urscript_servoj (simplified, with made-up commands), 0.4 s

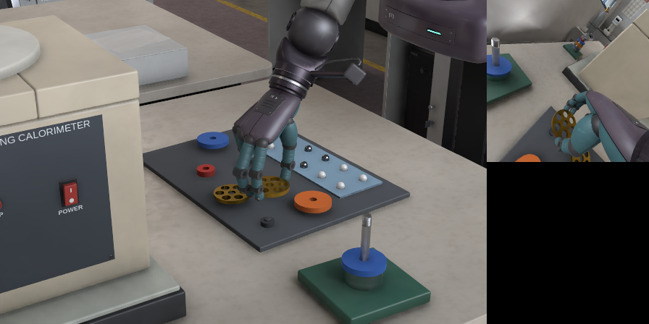R joints -38 52 -23 112 -33 -23 45, 524 169 86, 0 1 -100, 95 32 0, 53, tips 15 12 124, 24 80 125, 6 81 125, -10 43 56, -22 41 51. Torso joints 727. Base. Camera 1063 1105 631, -42 -80 -43, -88 47 -1
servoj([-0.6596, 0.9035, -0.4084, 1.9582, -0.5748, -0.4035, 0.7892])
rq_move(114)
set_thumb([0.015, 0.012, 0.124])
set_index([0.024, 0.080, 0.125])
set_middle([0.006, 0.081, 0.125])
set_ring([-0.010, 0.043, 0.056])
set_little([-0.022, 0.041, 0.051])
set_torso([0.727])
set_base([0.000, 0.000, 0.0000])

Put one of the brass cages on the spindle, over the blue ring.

servoj([-0.8410, 0.7534, -0.3776, 1.9081, -0.4925, -0.1243, 0.8443])
rq_move(153)
set_thumb([0.016, 0.027, 0.122])
set_index([0.023, 0.072, 0.125])
set_middle([0.006, 0.073, 0.123])
set_ring([-0.010, 0.044, 0.056])
set_little([-0.021, 0.041, 0.052])
